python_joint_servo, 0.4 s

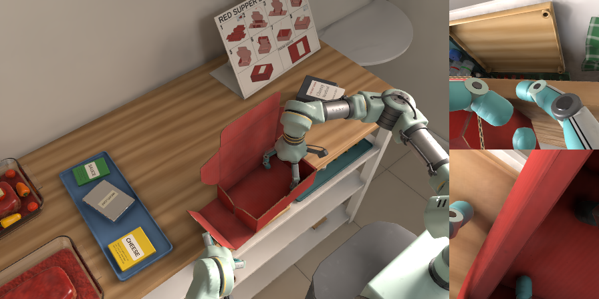R joints 89 25 -83 94 -129 118 116, 511 -91 17, 0 2 -100, -6 100 2, 100, tips 0 -58 147, 50 29 147, -50 29 146. L joints 51 71 -46 138 -132 84 142, 422 245 11, 44 -36 -82, -13 88 -45, 10, tips 0 0 147, 17 -9 108, -17 -9 109. Torso joints 274. Base. Camera 29 513 1058, 50 -38 -78, -62 -79 -1
right.servo_j([1.560, 0.439, -1.442, 1.645, -2.255, 2.060, 2.018])
right.gripper.move(0.100)
right.move_thumb(0.000, -0.058, 0.147)
right.move_index(0.050, 0.029, 0.147)
right.move_middle(-0.050, 0.029, 0.146)
left.servo_j([0.888, 1.233, -0.808, 2.408, -2.301, 1.474, 2.479])
left.gripper.move(0.010)
left.move_thumb(0.000, 0.000, 0.147)
left.move_index(0.017, -0.009, 0.108)
left.move_middle(-0.017, -0.009, 0.109)
torso.move(0.274)
base.move(0.000, 0.000, 0.000)

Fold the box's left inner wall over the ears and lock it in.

right.servo_j([1.549, 0.429, -1.464, 1.647, -2.277, 2.054, 2.030])
right.gripper.move(0.104)
right.move_index(0.050, 0.032, 0.148)
right.move_middle(-0.053, 0.031, 0.147)
left.servo_j([0.895, 1.070, -0.897, 2.467, -2.559, 1.594, 2.605])
left.move_index(0.016, -0.009, 0.109)
left.move_middle(-0.017, -0.009, 0.108)
